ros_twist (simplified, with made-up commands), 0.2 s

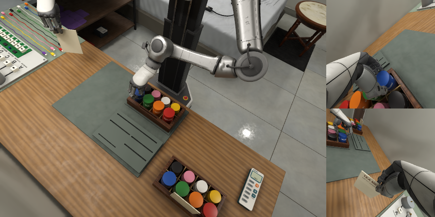R 523 -307 222, 1 0 -100, 77 64 1, 0, tips 18 46 133, 25 60 134, 7 58 132, -11 43 71. L 492 140 103, 1 0 -100, -100 9 -1, 42, tips 14 -20 134, 26 -78 135, 7 -78 135, -11 -47 60. Base. Camera 858 465 770, -47 -24 -85, -59 80 10

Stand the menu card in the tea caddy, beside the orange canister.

right_twist: {linear: {x: 0.000, y: 0.000, z: 0.000}, angular: {x: 0.00, y: 0.00, z: 0.00}}
right_gripper: {position: 0.000}
right_thumb: {thumb_x: 0.000, thumb_y: 0.000, thumb_z: 0.000}
right_index: {index_x: 0.000, index_y: 0.000, index_z: 0.000}
right_middle: {middle_x: 0.000, middle_y: 0.000, middle_z: 0.000}
right_ring: {ring_x: 0.000, ring_y: 0.000, ring_z: 0.000}
left_twist: {linear: {x: 0.001, y: -0.003, z: -0.013}, angular: {x: 0.00, y: 0.00, z: 0.00}}
left_gripper: {position: 0.027}
left_thumb: {thumb_x: 0.000, thumb_y: 0.000, thumb_z: 0.000}
left_index: {index_x: 0.000, index_y: 0.000, index_z: 0.000}
left_middle: {middle_x: 0.000, middle_y: 0.000, middle_z: 0.000}
left_ring: {ring_x: 0.000, ring_y: 0.000, ring_z: 0.000}
cmd_vel: {linear: {x: 0.000, y: 0.000}, angular: {z: 0.00}}
